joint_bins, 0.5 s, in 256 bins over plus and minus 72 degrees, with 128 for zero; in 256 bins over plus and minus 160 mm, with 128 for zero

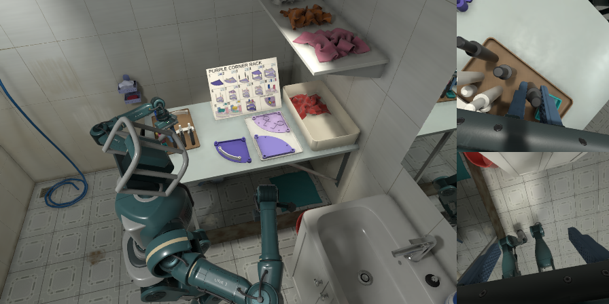R joints 107 52 -85 116 -72 102 -104, 381 -201 181, 0 0 -100, -18 -98 0, 110. L joints 93 127 -88 115 -70 92 -81, 190 502 81, 11 -32 -94, -94 -34 1, 20. Torso joints 347. Base. Camera 118 -654 1165, 21 64 -74, 93 -37 -6

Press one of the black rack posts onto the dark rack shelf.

128 128 128 128 128 128 128 255 104 113 180 115 150 149 144 1 128 128 128 128
